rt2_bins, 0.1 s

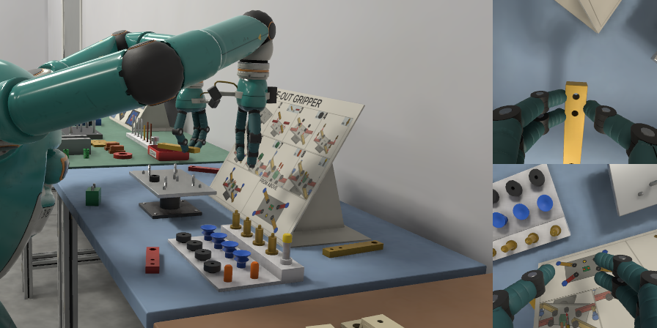R 539 -183 1007, 0 1 -100, 0 100 1, 42, tips 0 -30 146, 12 29 147, -12 29 147. L 458 219 957, 0 0 -100, -70 -71 0, 16, tips 0 17 145, 12 -16 146, -12 -16 146. Base. Camera 331 -1343 1217, 17 97 -19, 99 -16 5

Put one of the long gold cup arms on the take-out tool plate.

0 128 128 128 128 128 128 170 128 128 128 128 128 128 128 128 128 124 116 129 127 129 103 252 128 128 128 128 128 128 128 128 128 128 128 128
